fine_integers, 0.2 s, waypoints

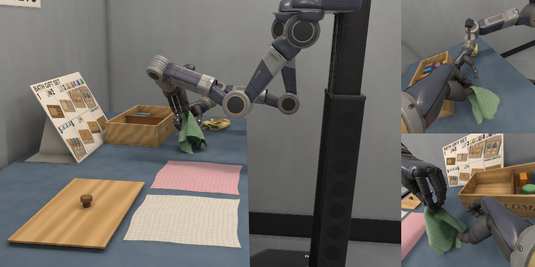R 463 -62 80, -1 82 -57, 100 1 0, 59, tips 15 10 124, 21 84 125, 4 84 125, -13 82 122, -27 84 109. L 459 15 144, -34 -8 -94, -1 100 -9, 0, tips 15 -40 124, 22 -51 126, 4 -52 125, -12 -47 122, -28 -49 109. Base. Camera 262 1563 475, 9 -96 -26, -100 -10 2
46334,-6197,7958,-16325,-16517,-8504,5865,1530,1036,12435,2084,8378,12523,386,8424,12498,-1274,8212,12194,-2742,8384,10911,45948,1470,14358,-88,-27967,1238,0,1502,-4000,12423,2187,-5136,12600,424,-5201,12510,-1232,-4724,12188,-2759,-4926,10914,0,0,0

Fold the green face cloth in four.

46193,-5277,7237,-16359,-16603,-8407,5019,1525,1708,12433,2085,8020,12523,386,8131,12498,-1274,7960,12192,-2747,8187,10897,45880,1496,14321,-86,-27969,1240,0,1997,-7501,10532,1849,-2909,11529,481,-4254,12021,-1232,-4717,12189,-2763,-4920,10914,4,-25,0
